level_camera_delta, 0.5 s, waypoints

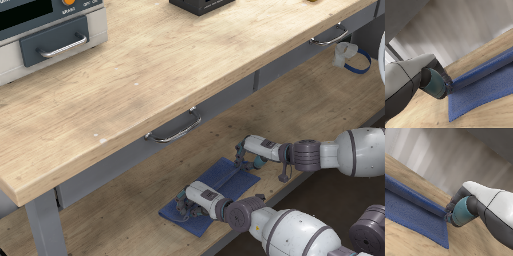R 175 1160 1273, -38 87 30, -68 -49 55, 0, tips 21 45 153, 30 65 156, 6 64 154. L 5 1162 1073, -37 88 30, 70 47 -54, 0, tips 21 -45 153, 29 -65 155, 5 -63 154. Camera 1218, 1 62 78, 100 -1 0

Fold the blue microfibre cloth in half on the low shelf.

R509512491506499508516t501495500i500512499m500513501 L511512492506500509516t501505500i501489499m500486501
